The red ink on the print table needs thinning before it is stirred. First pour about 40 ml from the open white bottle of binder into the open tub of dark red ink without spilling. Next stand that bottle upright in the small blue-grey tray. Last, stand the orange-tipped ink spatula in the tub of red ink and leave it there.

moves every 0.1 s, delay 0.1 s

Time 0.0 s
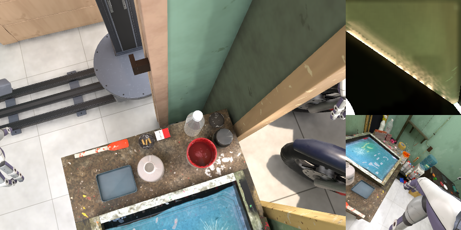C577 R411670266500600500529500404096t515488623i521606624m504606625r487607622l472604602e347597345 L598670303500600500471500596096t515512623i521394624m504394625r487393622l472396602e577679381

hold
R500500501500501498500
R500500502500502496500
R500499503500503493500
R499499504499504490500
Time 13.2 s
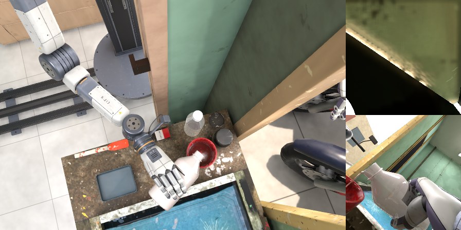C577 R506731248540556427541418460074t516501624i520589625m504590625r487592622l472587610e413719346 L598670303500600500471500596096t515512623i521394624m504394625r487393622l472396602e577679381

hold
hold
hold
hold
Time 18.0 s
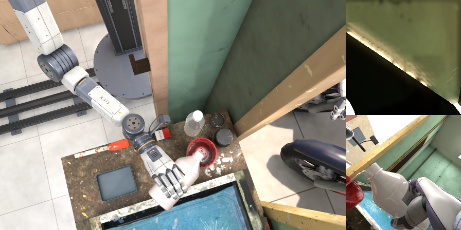C577 R506730248539555426542418461074t516501624i520589625m504590625r487592622l472587610e413719345 L598670303500600500471500596096t515512623i521394624m504394625r487393622l472396602e577679381

hold
hold
hold
hold
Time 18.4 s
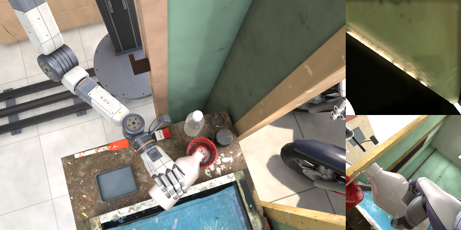C577 R506730248539555426542418461074t516501624i520589625m504590625r487592622l472587610e413719345 L598670303500600500471500596096t515512623i521394624m504394625r487393622l472396602e577679381

hold
hold
R500499501501501500500
R500504501506501496500e499499497
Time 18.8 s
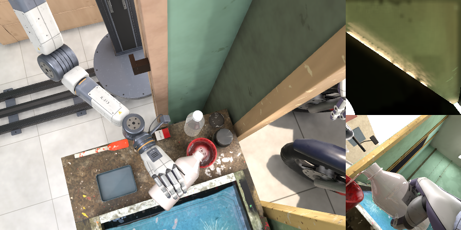C577 R506730248539555426542418461074t516501624i520589625m504590625r487592622l472587610e413719345 L598670303500600500471500596096t515512623i521394624m504394625r487393622l472396602e577679381

R500509501510500491500e496497494
R496511499513501487500e496499497
R493509499513502486500e498502503
R489505500512503485500
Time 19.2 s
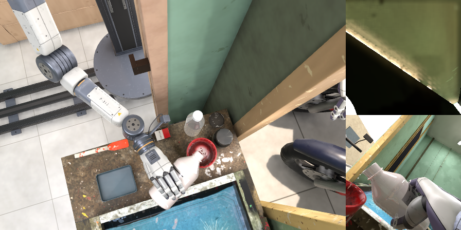C577 R505735248547560435528420447074t517501624i520589625m504590625r487592622l472587610e412719344 L598670303500600500471500596096t515512623i521394624m504394625r487393622l472396602e577679381

R485502500511505484500
R481499499510506484500
R478497499509507485500
R477496499509507485500e490506509
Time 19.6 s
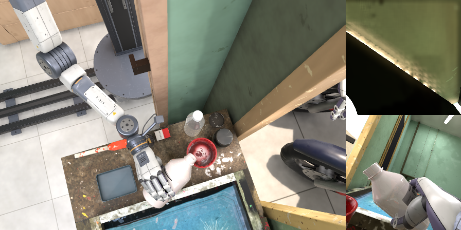C577 R499735248556557440506425434074t517501624i520589625m503590625r487592622l472587610e410721349 L598670303500600500471500596096t515512623i521394624m504394625r487393622l472396602e577679381

R477496499509508485500e485503504
R477495498509508485500e486503503
R478495499508507485500e486503503
R477496499508508484500e485502503
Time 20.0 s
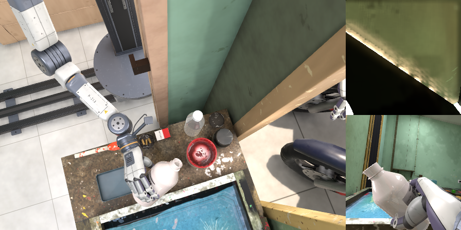C577 R489733248561552440482436426074t516501624i520589625m503590625r487592622l472587610e404723351 L598670303500600500471500596096t515512623i521394624m504394625r487393622l472396602e577680381

R477496499509508484500e483500500
R476497499509508485500e483500501
R476498500509507485500e486502505
R475500501509507485500e490504510
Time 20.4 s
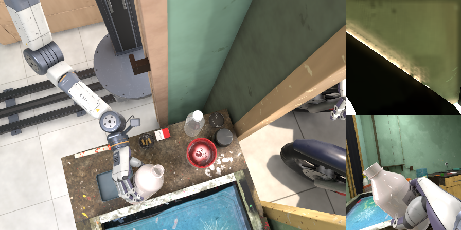C577 R481732247565546439463450422074t516501624i520589625m503590625r487592622l472587610e399723351 L598670303500600500471500596096t515512623i521394624m504394625r487393622l472396602e577680381

R474501501509507485500e492505512
R472502501508508485500e492505513
R471504501508508484500l501500500e492505514
R471507502508507485500e492504514
